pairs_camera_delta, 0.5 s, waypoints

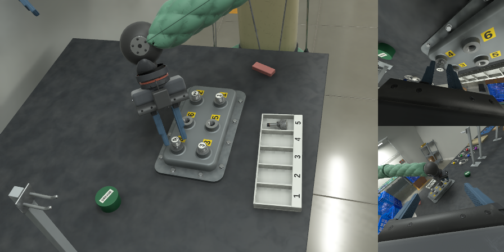R -314 -307 926, 65 67 -37, -74 67 -9, 110. L -32 23 868, 30 91 29, 94 -34 9, 29. Camera 718, -15 -66 -74

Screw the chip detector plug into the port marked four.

R: position x=+0 y=+0 z=+0 rotation rx=+0.0 ry=+0.0 rz=+0.1 | L: position x=+3 y=+7 z=-5 rotation rx=+27.1 ry=-11.2 rz=+3.1
